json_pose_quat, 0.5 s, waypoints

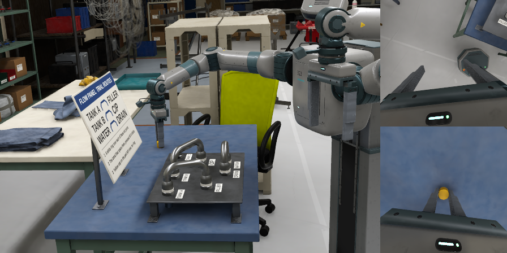R 538 -554 19, 0 0 -100, -9 -100 0, 32. L 422 529 350, 0 0 -100, 0 -100 0, 128. Base. Camera 1170 1549 725, -33 -90 -28, -93 36 -5
{"right": {"position": [0.538, -0.554, 0.019], "rotation": [0.000, 0.999, -0.047, 0.000], "gripper": 0.032}, "left": {"position": [0.422, 0.529, 0.350], "rotation": [0.000, 1.000, 0.000, -0.001], "gripper": 0.128}, "base": [0.000, 0.000, 0.000]}

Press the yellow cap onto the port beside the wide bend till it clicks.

{"right": {"position": [0.540, -0.544, 0.038], "rotation": [-0.002, 0.999, -0.045, 0.001], "gripper": 0.022}, "left": {"rotation": [0.001, 1.000, 0.001, 0.000]}}
